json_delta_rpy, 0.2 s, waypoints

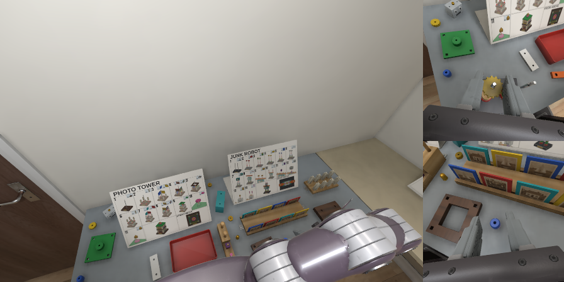R 190 -468 870, 61 36 -70, 49 -87 -1, 40. L 218 368 971, 61 -36 -71, -51 -86 1, 34. Base. Head -17 43. Camera 18 -26 1743, 70 -21 -68, -29 -96 0

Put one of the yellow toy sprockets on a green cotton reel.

{"right": {"position": {"x": 0.2, "y": 0.3, "z": 0.1}}, "left": {"position": {"x": -0.4, "y": -0.4, "z": -33.2}, "rotation": {"roll": 0.0, "pitch": 0.1, "yaw": 0.1}, "grip": 0.26}, "head": {"pan": 0.1, "tilt": 0.0}}
